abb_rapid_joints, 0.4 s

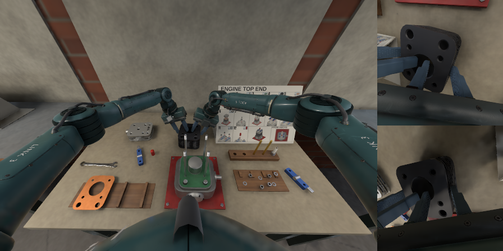R joints 88 18 -105 62 -69 59 -136, 585 -47 78, 5 36 -93, -11 -92 -36, 42. L joints 80 12 -90 48 104 -72 26, 593 33 77, -5 -36 -93, 10 92 -37, 42. Torso joints 351. Base. Head 0 41. Camera 114 0 527, 75 0 -66, 0 -100 0
T_ROB_R: MoveAbsJ [87.5,18.1,-105.2,61.8,-68.8,59.0,-136.1], vmax, fine, tool0;
T_ROB_R: g_MoveTo 42.0;
T_ROB_L: MoveAbsJ [80.3,11.6,-90.2,48.2,103.8,-72.1,26.1], vmax, fine, tool0;
T_ROB_L: g_MoveTo 42.2;
Set_torso [351.3];
Set_base [0.0,0.0,0.0];
Set_head [-0.1,41.2];

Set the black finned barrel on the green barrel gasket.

T_ROB_R: MoveAbsJ [85.6,16.9,-102.8,60.8,-66.9,56.2,-138.3], vmax, fine, tool0;
T_ROB_R: g_MoveTo 33.9;
T_ROB_L: MoveAbsJ [78.6,9.9,-88.3,47.7,105.9,-70.2,24.3], vmax, fine, tool0;
T_ROB_L: g_MoveTo 34.1;
Set_base [0.1,0.0,0.0];
